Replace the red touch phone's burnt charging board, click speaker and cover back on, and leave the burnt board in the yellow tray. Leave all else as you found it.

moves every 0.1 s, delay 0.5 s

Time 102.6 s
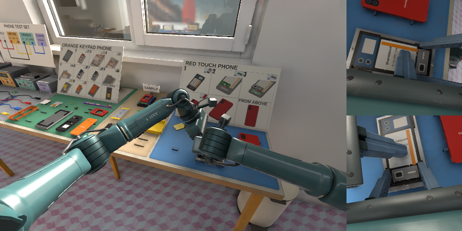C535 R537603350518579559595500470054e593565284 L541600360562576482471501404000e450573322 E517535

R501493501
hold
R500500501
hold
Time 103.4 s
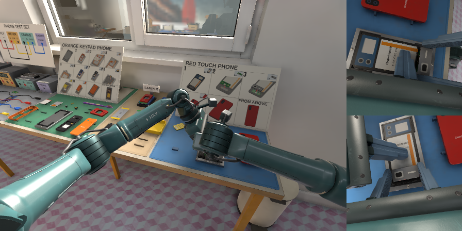C535 R537599350518578559595500470053e593563285 L541600360562576482471501404000e450573322 E517535

R541489496 L500490495500486500510
R548492496 L499494494500483500506
R549493497 L499497495500482500505
R549494497e533490473 L498498495500481500500
R547494497 L498498494500481500504
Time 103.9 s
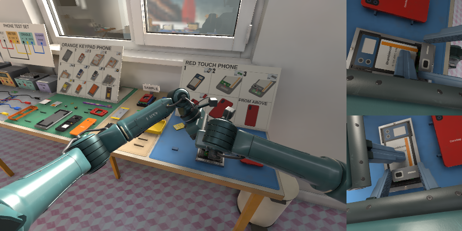C535 R540596350518579559595500470053e596562284 L540600359561577483472500404000e449573322 E517535

R538495497 L499498493500481500500
R528496498 L498498494500481500503
R515499499 L498498495500481500500
L498498494500481500500e502508495
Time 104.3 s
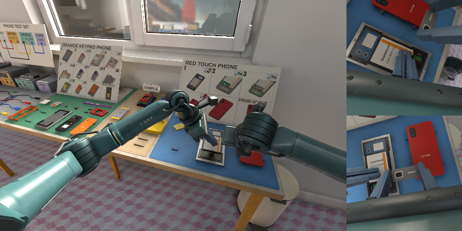C535 R559592348518578559596500470053e610559274 L540597357564577498496500400004e443575321 E517535

L498498494500481500500
L497498494500481500503
R500500500 L497498493499481500500
L497498493500481500500
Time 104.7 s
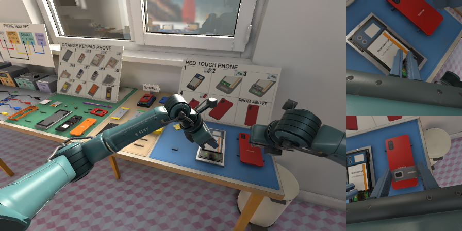C535 R576589347518578559596500470053e620556264 L539596354562577516525501403008e439577319 E517535

L497498494500481500500
L496498494500481500503
L496498493500481501500e514501501
R500500500500500501500 L497498492500481501500e512493506
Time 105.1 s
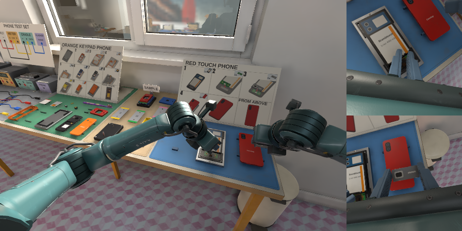C535 R577589347518578559595500470053e621556264 L538595352555577533551501414011e440581317 E517535

L497498493500481500500e511485510
L496498493500481500503e511482511
L495498493500481500500e513481511
L496498493499483500500e513482510
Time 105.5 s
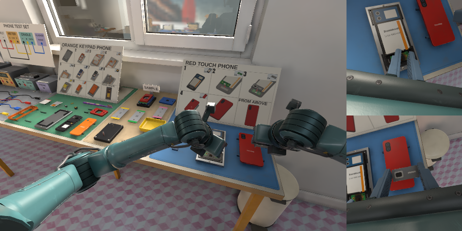C535 R577589347518578559595500470053e621556264 L537594349543577547573500432014e445583316 E517535

L497499496499489500500e509489506
hold
hold
hold
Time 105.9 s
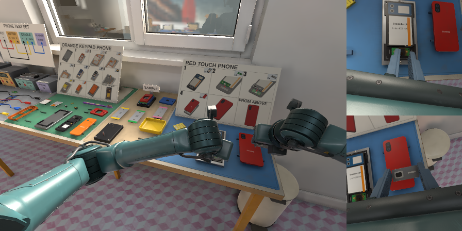C535 R577589347518579559595501470053e621556264 L535593346528577558590501456017e450578319 E517535

hold
hold
R499500499
hold
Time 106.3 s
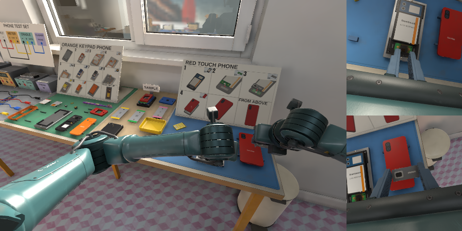C535 R577589347518579559595501470053e621556264 L534592344518577561596500472017e454573322 E517535

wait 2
L504513511e497494503
L506525520499500500500e495488506
L504523517e495490505
L502515507e497495502
L501507502e498498501
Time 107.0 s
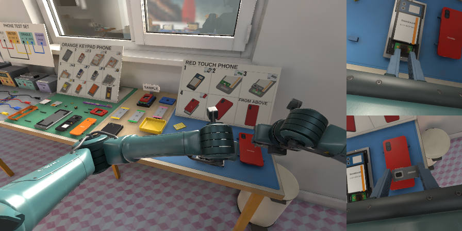C535 R577589347518579559595501470053e621555264 L534592344518577561596500471017e454573322 E517535

L500503501
hold
hold
L500502500499500500483
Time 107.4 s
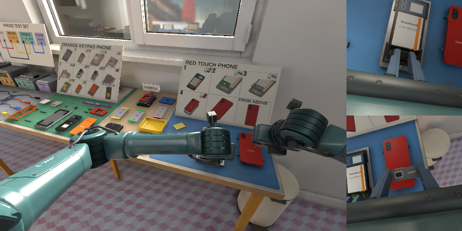C535 R577589347518579559595501470053e621556264 L536600350518578560596500472017e452570324 E517535

hold
L500502500500500500500
hold
hold
hold
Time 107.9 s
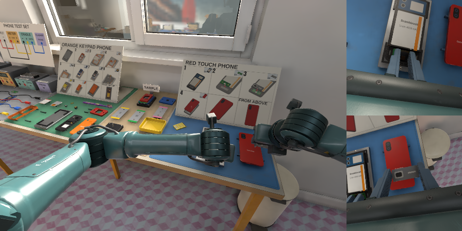C535 R577589347518579559595501470053e621556264 L536601350518578560596500471017e452569324 E517535

hold
hold
L500492501
L497483503e498484506
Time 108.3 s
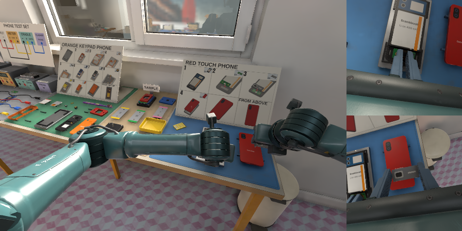C535 R577589347518579559595501470053e621555264 L536601350518578560596500471008e452569324 E517535

L485483512e484478508
L471491521e469483505
L463497527e461492500
L461499529
L460500530
L460501530
L460501530
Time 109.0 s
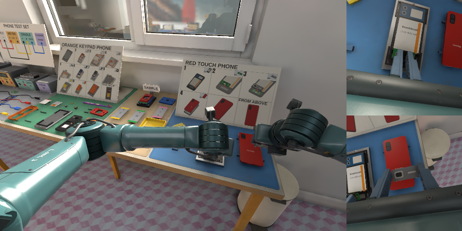C535 R577589347518579559595501470053e621556264 L533596352518578560596500471008e449564326 E517535

L460501530
L460500530
L460500529
L460501529
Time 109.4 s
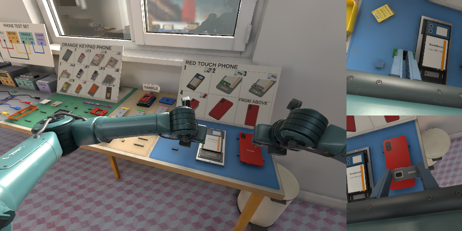C535 R577589347518579559595501470053e621555264 L516595364518578560596500471008e432561325 E517535

L461501529e480491491
L468500524
L477500516
L488500508
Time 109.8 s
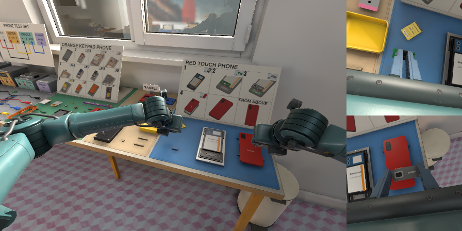C535 R577589347518579559595501470053e621555264 L499595377518578560596500471008e418558321 E517535

hold
hold
L501500500
L501502500
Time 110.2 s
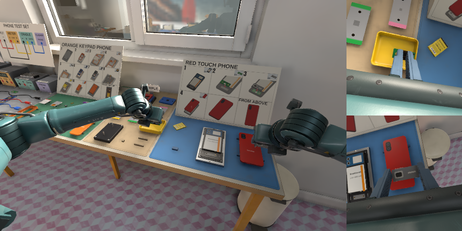C535 R577589347518579559595501470053e621556264 L483596389518578560596500471008e409555316 E517535

L501513502
L501523504
L501521503
L501513501
L500506500
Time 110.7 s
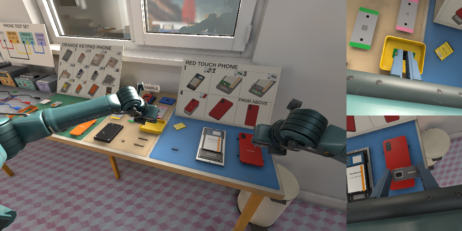C535 R577589347518579559595501470053e621556264 L480596391518578560596500471008e408555316 E517535

L499505500499500500510
L499505499499500500509
L499504500
hold
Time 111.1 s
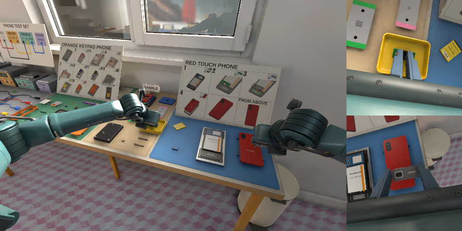C535 R577589347518579559595501470053e621556264 L480603392518578560596500471008e409558316 E517535

hold
hold
L499491500
L498478500
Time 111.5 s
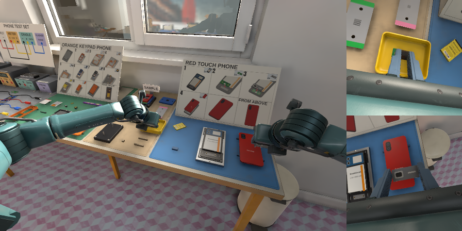C535 R577589347518579559595501470053e621556264 L480603393519577561596499471017e409559316 E517535

L495465501
L488464502
L474477505501502500500
L459491507501503500500
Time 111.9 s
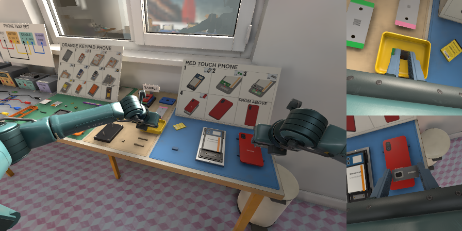C535 R577589347518579559595501470053e621556264 L480603393519577561596499471017e409559316 E517535

L452499508501503500500
L451500509501503499500e474491478
L451501508501503499500e476490478
L451500508501503500500
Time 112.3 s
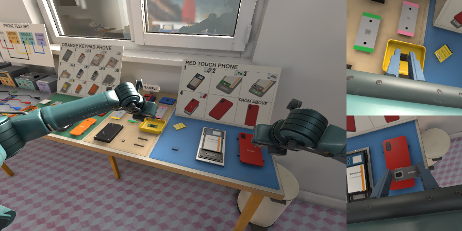C535 R577589347518579559595501470053e621556264 L478591393519578560596499471017e407554316 E517535

L451500508501503500500
L451500508502503499500
L449501508502503499500
L450501508501503500500
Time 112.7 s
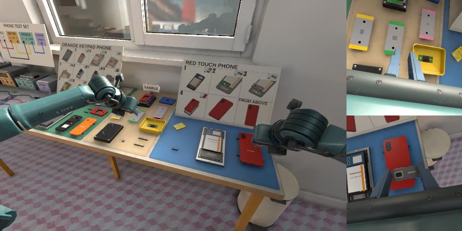C535 R577589347518579559595501470053e621556264 L459589396522577561594499467017e396551307 E517535

L461501507
L474503504
L487502502
hold
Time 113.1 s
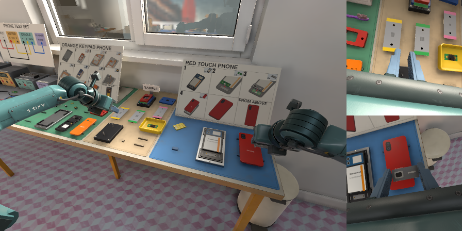C535 R577589347518579559595501470053e621556264 L437589399525575561593499462017e389548299 E517535

hold
L501501500500501500500
hold
L500500500
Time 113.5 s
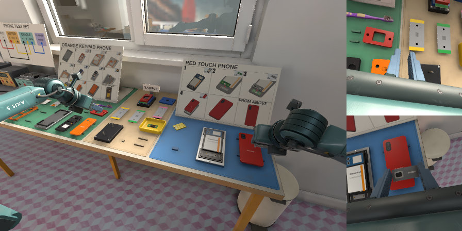C535 R577589347518579559595501470053e621556264 L420590402527574561592499460017e386547296 E517535

hold
B500501500
B500503500
B500505500
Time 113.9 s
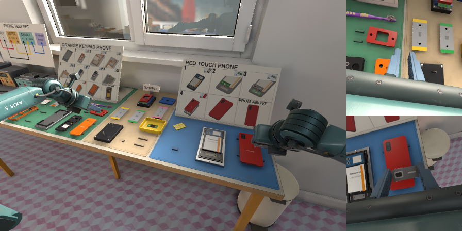C535 R577589347518579559595501470053e621556264 L419590402528574561591499459017e386547296 E517535

B501507500
B501509500
B501512500
B500514500
B501515500
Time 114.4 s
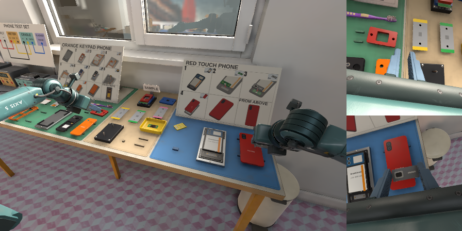C535 R577589347518579559595501470053e621556264 L419590402528574561591500459017e386547296 E517535

B501517500
B501519500
B501521500
B501523500
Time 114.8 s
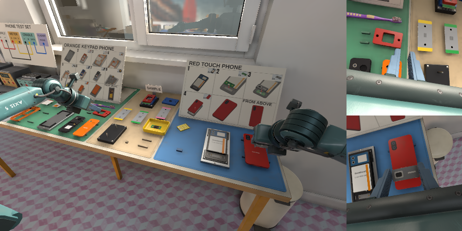C535 R577589347518579559595501470053e622556263 L419590402528574561591500459017e387547296 E517535

B502524500
B502526500
B502528500
B501529500
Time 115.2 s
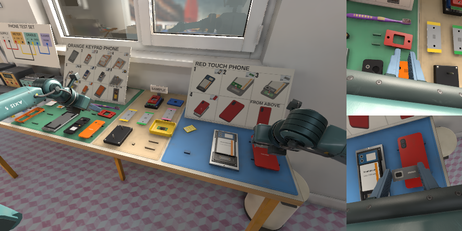C535 R577589347518579559595501470053e622556263 L419590402528574561591499459017e387547296 E517535

B502530500
B502532500
B502534499
B502535499
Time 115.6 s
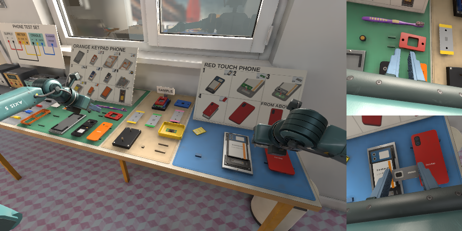C535 R577589347518579559595501470053e622556263 L419590402528574561591500459017e387547295 E517535

B502535500
B502536500
B502537500
B502538500
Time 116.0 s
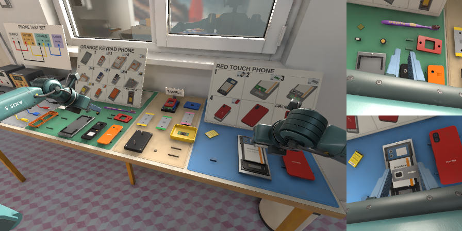C535 R577589347518579559595501470053e623556263 L419590402528574561591500459017e388547295 E517535

B502539500
B502540500
B503540500
B503540500
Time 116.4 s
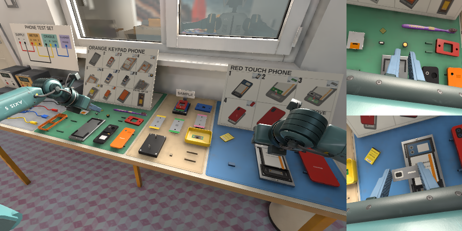C535 R577589347518579559595501470053e623556263 L419590402528574561591500459017e388547295 E517535

B502540500
B502541500
B502541500
B503541500
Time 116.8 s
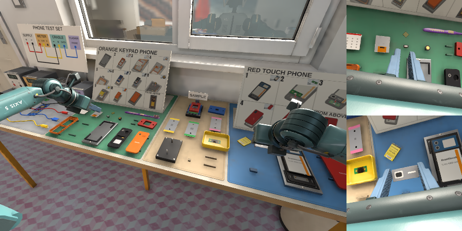C535 R577589347518579559595501470053e623556263 L419590402528574561591499459017e388547295 E517535

B503540500
B502540500
B502540500
B502539499
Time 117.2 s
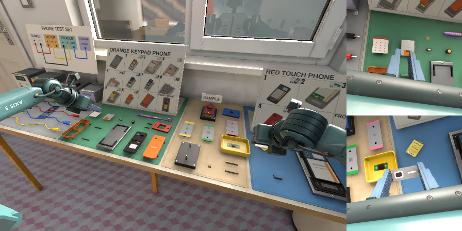C535 R577589347518579559595501470053e623556263 L419590402528574561591499459017e388547295 E517535

B503538499
B502538500
B502538500
B502537500
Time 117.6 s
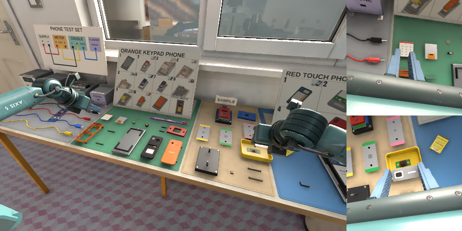C535 R577589347518579559595501470053e623556263 L419590402528574561591499459017e388547295 E517535

B502535500
B502534500
B502533500
B502532500
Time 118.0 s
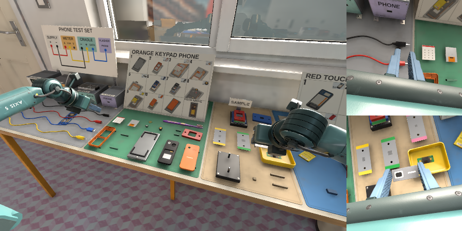C535 R577589347518579559595501470053e623556263 L419590402528574561591499459017e388547295 E517535

B502530500
B502528500
B502527500
B501526500
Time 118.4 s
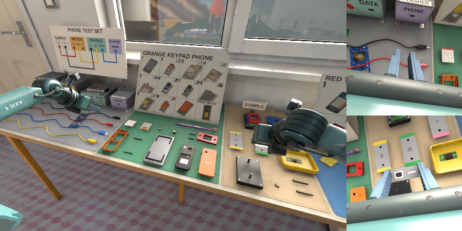C535 R577589347518579559595501470053e623556263 L419590402528574561591499459017e388547295 E517535

B501524500
B501522500
B502521500
B501519500
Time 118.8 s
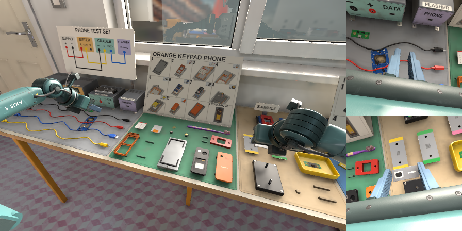C535 R577589347518579559595501470053e622556263 L419590402528574561591499459017e387547295 E517535

B501517500
B501515500
B501513500
B501511500
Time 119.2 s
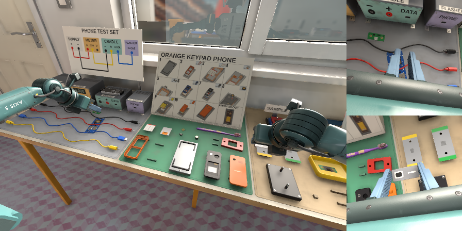C535 R577589347518579559595501470053e622556263 L419590402528574561591499459017e387547295 E517535

B500508500
B500506500
B500505500
hold
